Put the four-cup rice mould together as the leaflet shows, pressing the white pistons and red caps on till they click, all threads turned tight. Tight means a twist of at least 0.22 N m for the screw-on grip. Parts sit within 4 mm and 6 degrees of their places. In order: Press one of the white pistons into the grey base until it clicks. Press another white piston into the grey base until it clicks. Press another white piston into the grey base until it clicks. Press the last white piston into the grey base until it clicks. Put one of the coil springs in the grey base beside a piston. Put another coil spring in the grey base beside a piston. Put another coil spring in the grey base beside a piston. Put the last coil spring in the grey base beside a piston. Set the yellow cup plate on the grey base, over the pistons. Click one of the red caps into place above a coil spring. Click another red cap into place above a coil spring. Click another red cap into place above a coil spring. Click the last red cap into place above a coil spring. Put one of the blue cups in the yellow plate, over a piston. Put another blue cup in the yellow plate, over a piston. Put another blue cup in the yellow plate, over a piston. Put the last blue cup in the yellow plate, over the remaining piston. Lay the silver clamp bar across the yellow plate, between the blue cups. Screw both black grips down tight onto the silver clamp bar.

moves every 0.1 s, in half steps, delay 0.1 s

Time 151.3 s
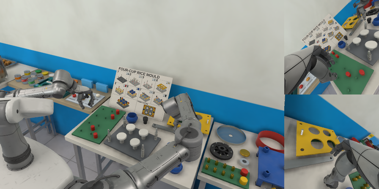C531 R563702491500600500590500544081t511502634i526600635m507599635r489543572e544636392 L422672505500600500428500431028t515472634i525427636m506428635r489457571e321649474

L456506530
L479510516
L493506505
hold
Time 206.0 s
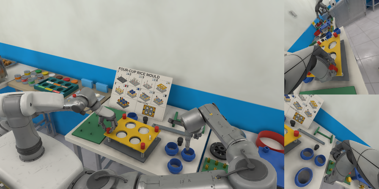C531 R560674435500600500552500585077t511505634i526597636m507598635r489543571e566607329 L457695477501600501401501511012t516464633i526437635m505437634r489453560e348668487

L499492497t507451470i495526487
L499492497t507451470
Lt507451470m500526485
Lt507451470
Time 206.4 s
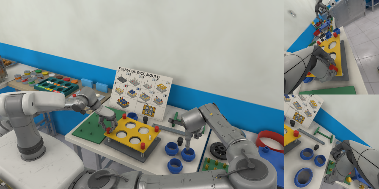C531 R560674435500600500552500585077t511505634i526597636m507598635r489543571e566607329 L457694477500600500401500511012t516464633i526436635m505436635r489453560e347668487

Lt507451470
Lt505461481i496520491m500520489
L499496497t501486496i499507498m501507497
L499498497500498500500t500501500i499500500m499500500
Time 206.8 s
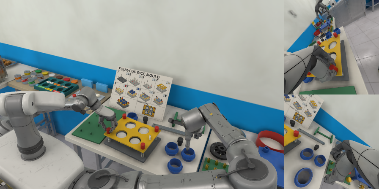C531 R560674435500600500552500585077t511505634i526597636m507598635r489543571e566607329 L457694478501600500401501510013t516465633i528436635m508436635r489453560e347668487

Li499499500
L499496497499498502500t500498500i499500500
L498484499t500498499
L501468503t500499499i499499500m500498500
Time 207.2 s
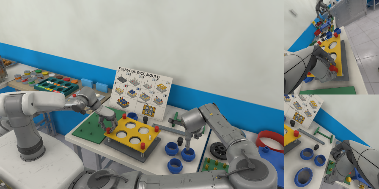C531 R560674435500600500552500585077t511505634i526597636m507598635r489543571e566607329 L457694477500600500400500509017t516468634i527434635m505435635r489453560e348668487

L509458518t500503498i499495499m500494499r500501501
L520462537500498500500t499507499i499490499m500490499r500502505
L537478561t498510501i500488500m501489500r500501506
L548494579500496500500t498510502i500488501m501489501r500501506
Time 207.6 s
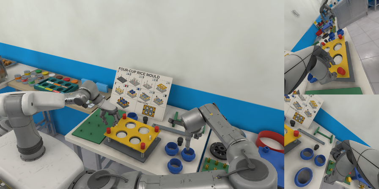C531 R560674435500600500552500585077t511505634i526597636m507598635r489543571e566607329 L462686485500600500400500508032t515474633i525425635m505426635r489455564e353662490

L551504587t498510501i500489500m501489500r500501506
L551510587501496498500t498510500i500489500m501489500
L550516585t498511500i500489500m501489500r500501503
L549522586503496499500t498511500i500489500m500489500
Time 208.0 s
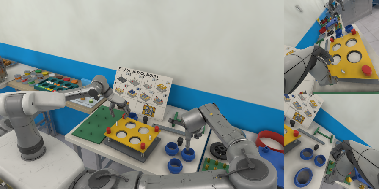C531 R560674435500600500552500585077t511505634i526597636m507598635r489543571e566607329 L472688502500600499400500506055t513484634i526413635m507414635r489456570e362662492

L549526586503496499500t499509500m500491500
L548530584503496499500t499505500m500495500
L545536580503496499500
L541538571503496499500
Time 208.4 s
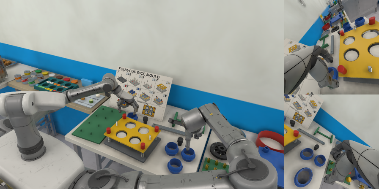C531 R560674435500600500552500585077t511505634i526597636m507598635r489543571e566607329 L483694520500600499400500504074t511494634i526404635m507404635r489456571e376662493

L528536552
L514530529
L503516513
L499504502503498499500
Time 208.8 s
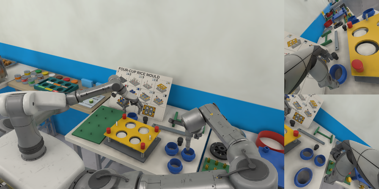C531 R560674435500600500552500585077t511505634i526597636m507598635r489543571e566607329 L488701530500600499400500503075t511495634i526404635m507404635r489456571e387662492

hold
hold
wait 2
L496500500
hold
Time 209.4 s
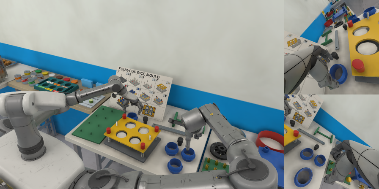C531 R560674435500600500552500585077t511505634i526597636m507598635r489543571e566607329 L489701530500600500400500502075t511495634i526404635m507404635r489456571e387663492

L496498500
hold
hold
hold
L498514499
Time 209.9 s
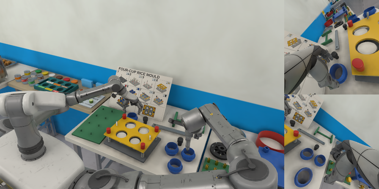C531 R560674435500600500552500585077t511505634i526597636m507598635r489543571e566607329 L488701530500600500400500502075t511495634i526404635m507404635r489456571e386663492

L498528499t500499500i500503500m500502500
L496532498t501496500i500506500m500505500
L496524498
L496518498t501496500i500506500m500505500
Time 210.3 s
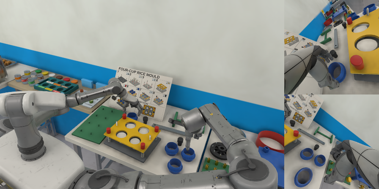C531 R560674435500600500552500585077t511505634i526597636m507598635r489543571e566607329 L488707530500600500400500502069t512493634i526408635m507407635r489456571e386666491

L499512497t501496500i500505500m500505500
Lt501496500i500505500m500505500
L498500499500498500500t501496500i500505500m500505500
Lt500501500i500500501m500505500
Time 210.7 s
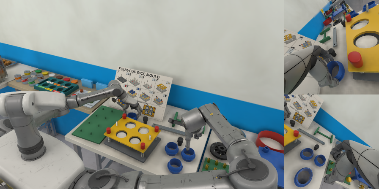C531 R560674435500600500552500585077t511505634i526597636m507598635r489543571e566607329 L488709530500600500400500502060t512489634i526413635m507412635r489456571e387667491

L496498498500498500500t500496500i500501500m500501500
L496498498501498498500t501488499i499504499m500503499r500500498
L496496498501498498500t501481498i499508499m500506498r500500497
L498478499500498500500t501482498i499509499m500508498r500500497
